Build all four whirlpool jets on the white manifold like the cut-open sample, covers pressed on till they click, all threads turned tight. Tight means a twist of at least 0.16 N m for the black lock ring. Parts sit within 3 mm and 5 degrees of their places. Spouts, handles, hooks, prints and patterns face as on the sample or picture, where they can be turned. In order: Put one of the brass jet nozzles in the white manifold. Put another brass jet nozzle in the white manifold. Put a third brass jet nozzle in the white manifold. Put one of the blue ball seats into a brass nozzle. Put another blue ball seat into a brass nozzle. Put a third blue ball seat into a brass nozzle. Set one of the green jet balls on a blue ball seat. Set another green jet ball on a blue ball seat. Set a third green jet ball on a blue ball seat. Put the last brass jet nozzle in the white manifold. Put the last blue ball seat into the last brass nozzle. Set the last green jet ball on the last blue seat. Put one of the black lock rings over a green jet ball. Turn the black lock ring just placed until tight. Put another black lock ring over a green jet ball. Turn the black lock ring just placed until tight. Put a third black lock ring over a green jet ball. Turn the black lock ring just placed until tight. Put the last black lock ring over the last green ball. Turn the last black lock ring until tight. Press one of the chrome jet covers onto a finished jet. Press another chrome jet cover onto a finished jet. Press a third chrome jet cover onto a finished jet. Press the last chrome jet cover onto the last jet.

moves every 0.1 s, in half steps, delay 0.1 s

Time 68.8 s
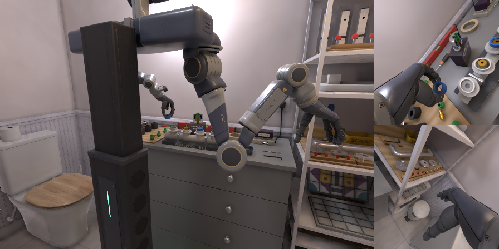C514 R606549402500600500600500503096t515488623i521606624m504606625r487607622l472604602e535559393 L471555544500600500429500429029t515476624i524433625m507432625r490457556l478458551e375478525

L581508434500518500500e577526551
L580510437500518500500e583530545
L574514442502518499500e583528536
L563516448502518499500e576524526
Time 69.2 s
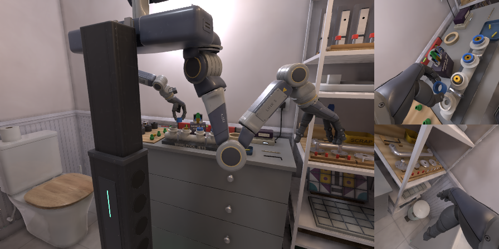C514 R606549402500600500600500503096t515488623i521606624m504606625r487607622l472604602e535559393 L491558528500600500419500441029t515476624i524433625m507432625r490457556l478458551e397486538

L542516463500516500500
L521514480499512498500
L507508492499506498500
hold
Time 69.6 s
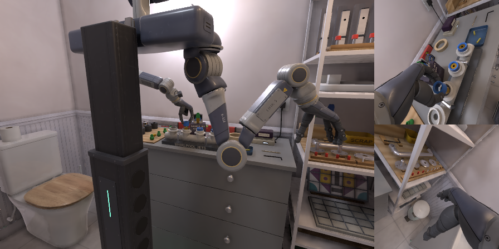C514 R606549402499600500600500503096t515488623i521606624m504606625r487607622l472604602e535558393 L498561523500600500414500449029t515476624i524433625m507432625r490457556l478458551e404489540

hold
hold
L497506499
L497514499500504500500
